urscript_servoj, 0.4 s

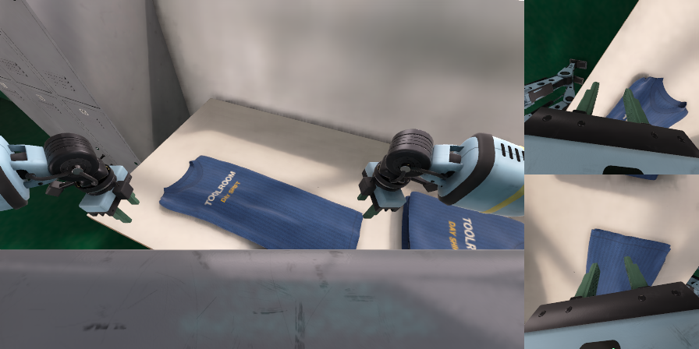R joints 71 61 -77 120 -107 87 149, 364 -282 944, 1 -1 -100, -100 1 -1, 44. L joints 103 71 -115 119 -99 71 -40, 352 355 944, 0 -1 -100, 100 0 0, 44. Torso joints 514. Base. Head 0 52. Camera 92 0 1432, 62 0 -79, 0 -100 0
servoj([1.2469, 1.0589, -1.3521, 2.1024, -1.8761, 1.5173, 2.6058]) # right
rq_move(152) # right
servoj([1.7912, 1.2408, -1.9999, 2.0854, -1.7259, 1.2457, -0.7020]) # left
rq_move(153) # left
set_torso([0.514])
set_base([0.000, 0.000, 0.0000])
set_head([-0.0003, 0.9076])

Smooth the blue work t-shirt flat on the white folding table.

servoj([1.2671, 1.0093, -1.3608, 2.0601, -1.8666, 1.5279, 2.3761]) # right
servoj([1.7827, 1.2090, -1.9892, 2.0952, -1.7296, 1.2489, -0.5949]) # left
set_base([0.000, 0.000, 0.0002])
